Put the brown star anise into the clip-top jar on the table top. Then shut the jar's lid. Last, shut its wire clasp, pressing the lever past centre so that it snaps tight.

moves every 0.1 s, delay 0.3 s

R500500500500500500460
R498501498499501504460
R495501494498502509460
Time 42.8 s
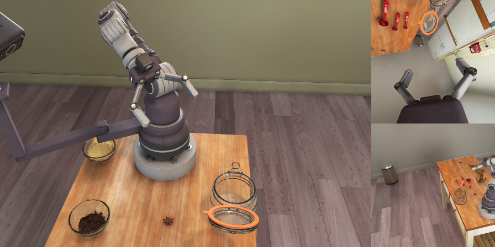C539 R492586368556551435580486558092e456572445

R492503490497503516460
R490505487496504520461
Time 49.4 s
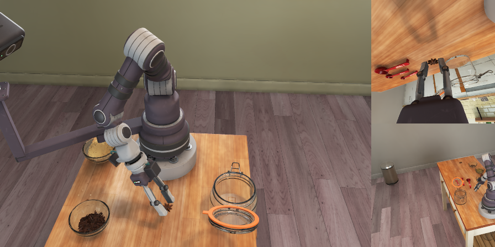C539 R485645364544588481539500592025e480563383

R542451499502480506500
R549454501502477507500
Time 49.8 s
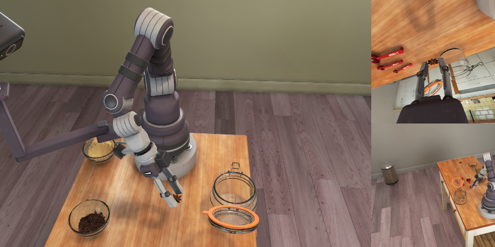C539 R492634363542590488528500596025e484557391

R553491513500476507500
R551501515499477507500
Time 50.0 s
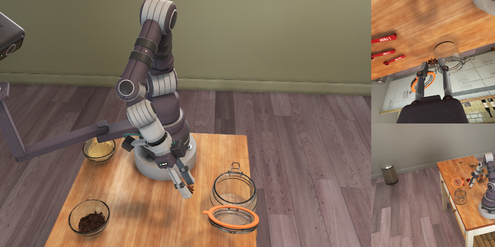C539 R499627363539592494517500599025e486554398

R542506515500481506500
R531508513499485504500
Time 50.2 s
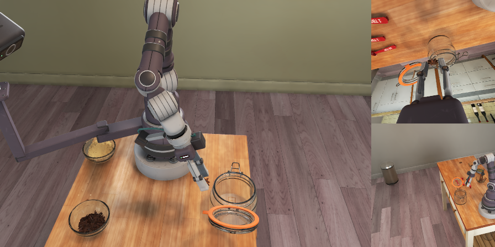C539 R508624364536593499503500600025e487553401

R519506509
R511505505500495501500
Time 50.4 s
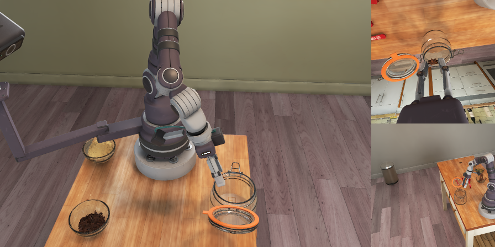C539 R515624366532595503491500600025e490553402

hold
hold
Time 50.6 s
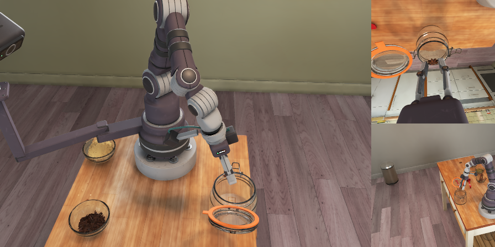C539 R520625368530595505484500599025e492554401

hold
hold
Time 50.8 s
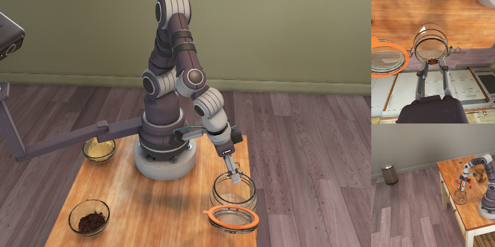C539 R522626369529595506481500598025e493554401

R501510500499500502500
R502521499499500505500
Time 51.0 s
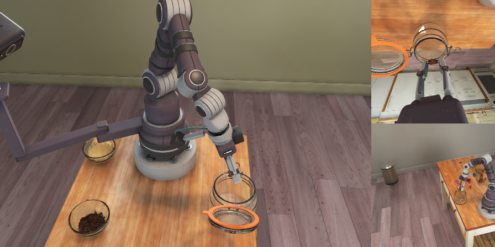C539 R522626369529596506481500598025e493554401

R504534499498499507500
R505541499498499508500e528516485
R506546500498499507500
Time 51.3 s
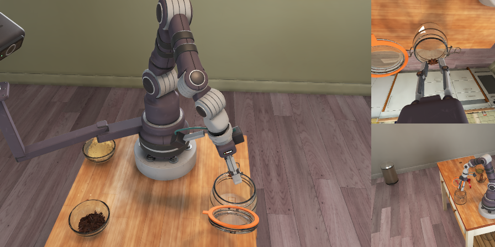C539 R522627369529596506481500598025e493554401

R507546501498500507500
R507542501
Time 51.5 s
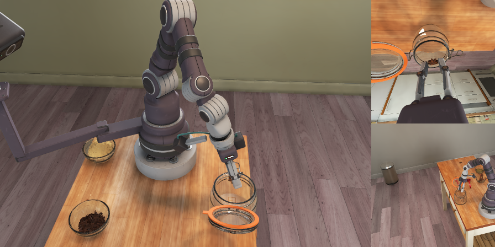C539 R523631369526597505481500598025e496555399

R506536501499500504500
R505529501
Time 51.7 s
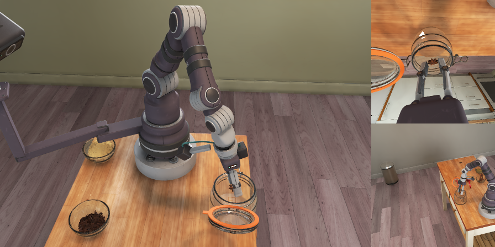C539 R524638369521598505480500598025e500558397

R503522501
R502514501
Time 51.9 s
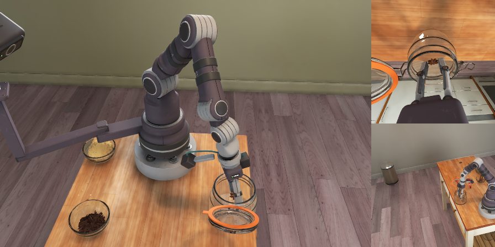C539 R525645369518598504480500598025e505562394

hold
hold
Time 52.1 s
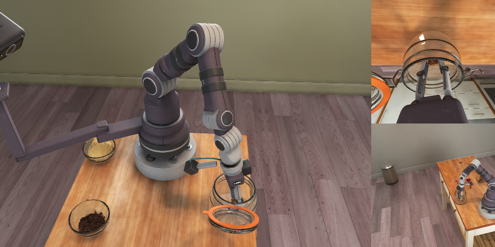C539 R525650369517599504480500598025e508565392

R500501500
hold
